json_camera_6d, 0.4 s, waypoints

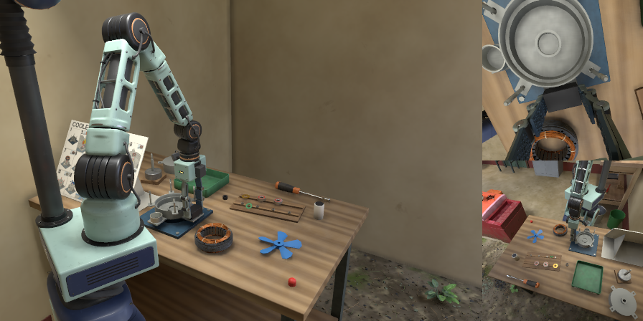R -162 161 1343, 2 92 39, 51 -34 79, 56. Base. Camera 742, 0 -92 -39
{"arm": {"position": [-0.162, 0.161, 1.343], "rotation": [-0.858, -0.186, 0.478, 0.513, -0.340, 0.788], "gripper": 0.056}, "base": [0.000, 0.000, 0.000]}

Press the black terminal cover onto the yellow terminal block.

{"arm": {"position": [-0.162, 0.165, 1.345], "rotation": [-0.859, -0.184, 0.479, 0.512, -0.340, 0.789], "gripper": 0.046}, "base": [0.000, 0.000, 0.000]}
